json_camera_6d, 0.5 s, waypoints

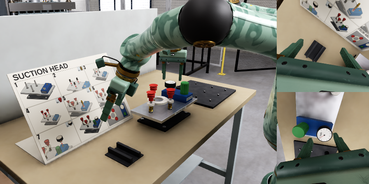R 149 -66 1111, 0 94 35, -97 -9 24, 60. L -84 54 797, -37 82 43, 28 -34 90, 110. Base. Camera 482, 0 -94 -35
{"right": {"position": [0.149, -0.066, 1.111], "rotation": [-0.259, 0.339, -0.904, -0.966, -0.092, 0.242], "gripper": 0.060}, "left": {"position": [-0.084, 0.054, 0.797], "rotation": [-0.885, -0.455, 0.102, 0.278, -0.338, 0.899], "gripper": 0.110}, "base": [0.000, 0.000, 0.000]}

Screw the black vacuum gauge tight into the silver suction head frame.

{"right": {"position": [0.230, -0.128, 1.124], "rotation": [-0.043, 0.352, -0.935, -0.999, -0.009, 0.042], "gripper": 0.081}, "left": {"position": [-0.084, 0.054, 0.797], "rotation": [-0.885, -0.455, 0.102, 0.278, -0.338, 0.899], "gripper": 0.110}, "base": [0.000, 0.000, 0.000]}
